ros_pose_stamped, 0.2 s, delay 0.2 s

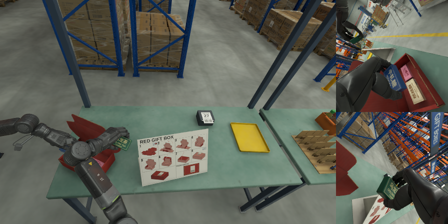R 558 -265 347, 39 -28 -88, 90 -7 42, 51, tips 16 12 125, 21 78 125, 4 78 125, -12 78 122, -27 75 109. L 495 19 204, 24 -10 -96, 3 100 -9, 82, tips 15 1 125, 20 -99 126, 5 -93 126, -13 -93 122, -28 -94 107. Base. Camera 186 -563 1014, 69 16 -71, 31 -95 9
right_pose: {position: {x: 0.5580, y: -0.2652, z: 0.3469}, orientation: {x: 0.729, y: 0.638, z: 0.054, w: 0.241}}
right_gripper: {position: 0.0510}
right_thumb: {thumb_x: 0.0157, thumb_y: 0.0122, thumb_z: 0.1245}
right_index: {index_x: 0.0205, index_y: 0.0781, index_z: 0.1251}
right_middle: {middle_x: 0.0041, middle_y: 0.0784, middle_z: 0.1252}
right_ring: {ring_x: -0.0124, ring_y: 0.0779, ring_z: 0.1219}
right_little: {little_x: -0.0269, little_y: 0.0749, little_z: 0.1093}
left_pose: {position: {x: 0.4953, y: 0.0189, z: 0.2041}, orientation: {x: 0.011, y: 0.991, z: -0.047, w: 0.124}}
left_gripper: {position: 0.0816}
left_thumb: {thumb_x: 0.0148, thumb_y: 0.0007, thumb_z: 0.1247}
left_index: {index_x: 0.0200, index_y: -0.0988, index_z: 0.1263}
left_middle: {middle_x: 0.0047, middle_y: -0.0929, middle_z: 0.1258}
left_ring: {ring_x: -0.0126, ring_y: -0.0925, ring_z: 0.1216}
left_little: {little_x: -0.0276, little_y: -0.0945, little_z: 0.1073}
base: {forward: 0.0000, left: 0.0000, turn_left: 0.000}

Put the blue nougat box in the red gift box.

right_pose: {position: {x: 0.5578, y: -0.2655, z: 0.3473}, orientation: {x: 0.729, y: 0.638, z: 0.055, w: 0.242}}
right_gripper: {position: 0.0360}
right_thumb: {thumb_x: 0.0147, thumb_y: 0.0312, thumb_z: 0.1215}
right_index: {index_x: 0.0210, index_y: 0.0684, index_z: 0.1243}
right_middle: {middle_x: 0.0038, middle_y: 0.0727, middle_z: 0.1242}
right_ring: {ring_x: -0.0119, ring_y: 0.0742, ring_z: 0.1210}
right_little: {little_x: -0.0270, little_y: 0.0747, little_z: 0.1093}
left_pose: {position: {x: 0.5344, y: 0.0181, z: 0.1283}, orientation: {x: 0.042, y: 0.993, z: -0.006, w: 0.108}}
left_gripper: {position: 0.0670}
left_thumb: {thumb_x: 0.0143, thumb_y: -0.0141, thumb_z: 0.1256}
left_index: {index_x: 0.0197, index_y: -0.0959, index_z: 0.1274}
left_middle: {middle_x: 0.0043, middle_y: -0.0870, middle_z: 0.1254}
left_ring: {ring_x: -0.0124, ring_y: -0.0901, ring_z: 0.1219}
left_little: {little_x: -0.0275, little_y: -0.0947, little_z: 0.1073}
base: {forward: 0.0000, left: 0.0003, turn_left: 0.000}
